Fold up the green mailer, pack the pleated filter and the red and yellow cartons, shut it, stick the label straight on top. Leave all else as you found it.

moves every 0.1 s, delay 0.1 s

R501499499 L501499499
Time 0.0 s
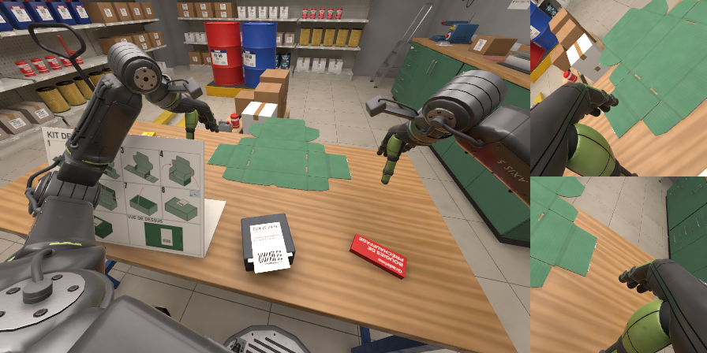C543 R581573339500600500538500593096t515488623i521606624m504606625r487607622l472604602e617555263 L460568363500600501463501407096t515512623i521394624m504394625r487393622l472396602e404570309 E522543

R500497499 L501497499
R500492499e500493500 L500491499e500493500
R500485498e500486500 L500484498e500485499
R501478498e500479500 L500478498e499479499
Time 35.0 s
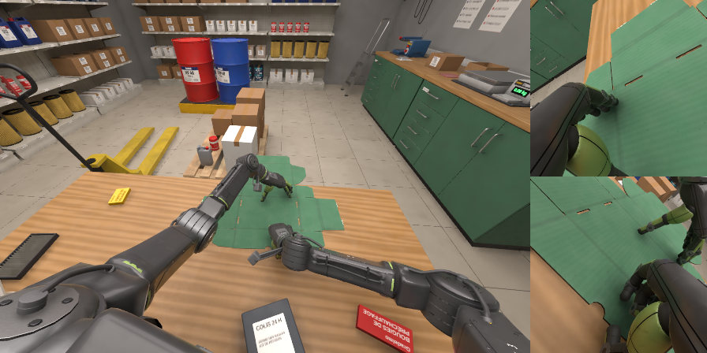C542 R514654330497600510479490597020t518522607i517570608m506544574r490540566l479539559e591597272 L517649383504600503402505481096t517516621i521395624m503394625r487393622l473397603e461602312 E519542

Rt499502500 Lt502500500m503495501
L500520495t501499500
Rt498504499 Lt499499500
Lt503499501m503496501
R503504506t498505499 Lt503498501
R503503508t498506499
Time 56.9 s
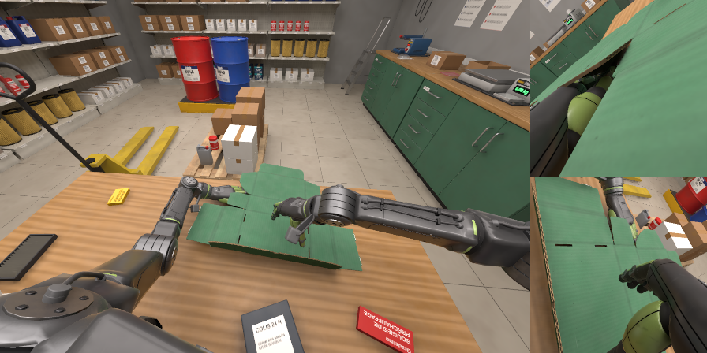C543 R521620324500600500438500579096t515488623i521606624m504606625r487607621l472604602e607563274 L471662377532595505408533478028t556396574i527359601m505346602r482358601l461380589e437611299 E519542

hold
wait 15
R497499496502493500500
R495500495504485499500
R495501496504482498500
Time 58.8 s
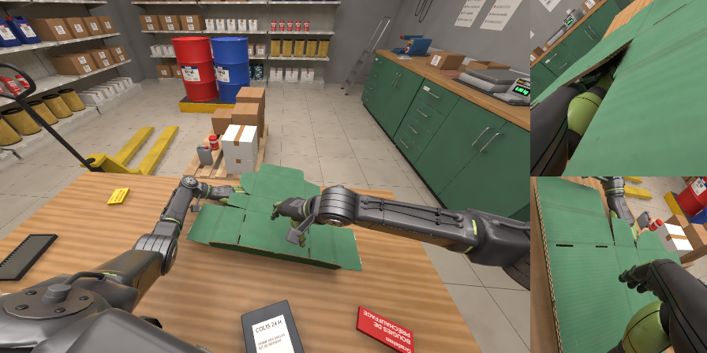C543 R521620323500600501435500576096t515488623i521606624m504606625r487607621l472604602e607563274 L471662377532595505408533478028t556396574i527359600m505346602r482358601l460379588e437611299 E519542

R496501498503483498500
R495501499503483498500
R496502500504483499500
R496502499504483499500
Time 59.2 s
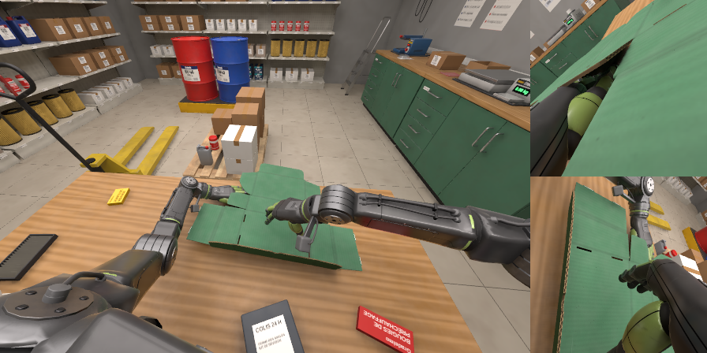C543 R519621323503600506418498557096t515488623i521606624m504606625r487607621l472604602e606562275 L471662377532595505408533478028t556396574i527359600m505346602r482358601l460379588e437611299 E519542

R496503499504483498500
R496504499504483498500
R496507498505484498500e494501504 Ll500501500
R497519495507488498500e497507501
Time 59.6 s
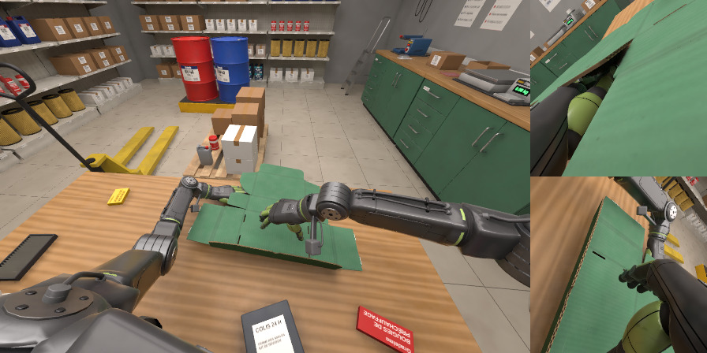C543 R517622324503599513406498534096t515488623i521606624m504606625r487607621l472604602e605562276 L471662377532595505408533478028t556396574i527359600m505346602r482357601l460379588e437611299 E519542

R498532493509492498500
R499543493508496499500 Ll499496495
R499547495
R500541497502500500500
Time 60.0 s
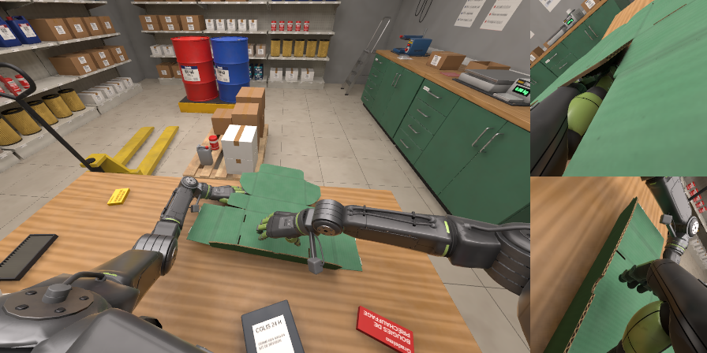C543 R516633322503597523402498521096t515488623i521606624m504606625r487607621l472604602e604569276 L471662377532595505408533478028t556396574i527359600m505346602r482357601l461382591e437611299 E519542

R500532499
R501523498
R501515498
R503514498m501501501 Lt499499500m500499498
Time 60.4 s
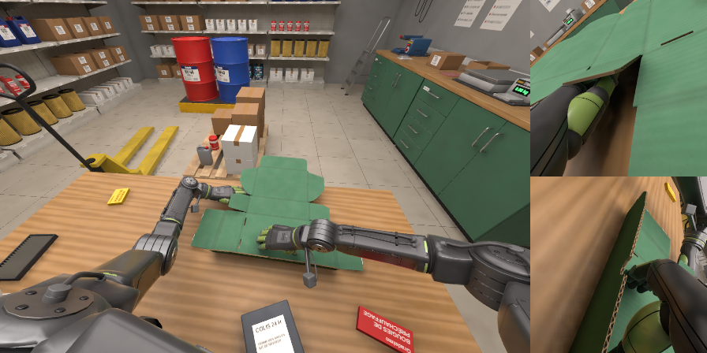C543 R515649322502596527402497520096t515486622i521605624m503605625r487607621l472604602e601578274 L471662377532595505408532478028t556396574i527359600m504347603r482357601l460380588e437611299 E519542

Rt501503501i500501500m502502501
Rm502503501 Lt500499499
Rt502504502m503503501 Lt501500498
Ri501502499m503504501 Lt502500498i500497496
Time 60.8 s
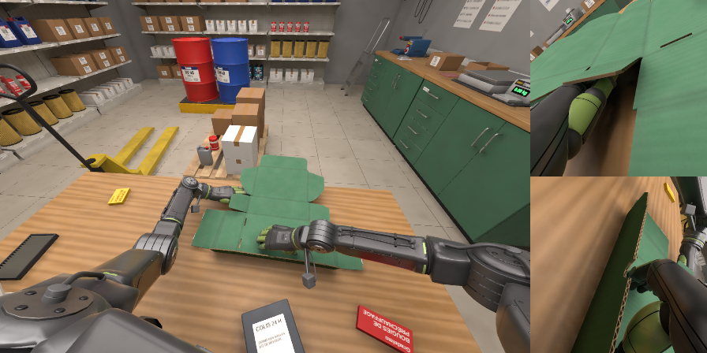C543 R515649323502596527402496521096t514485622i521605625m503604625r487607621l472604602e601579275 L471662378532595505408532477027t554396575i527359600m504348603r482357601l460379588e437611301 E519542

Rt502505502 L506494502500502499500
R504512498t503505502i501503499m503505501 L523487508500506499500t501499498
Rt502506502 L535479508499511499500t500498498
R503513496i501504499m505507501 L530471492499514499500t501498497
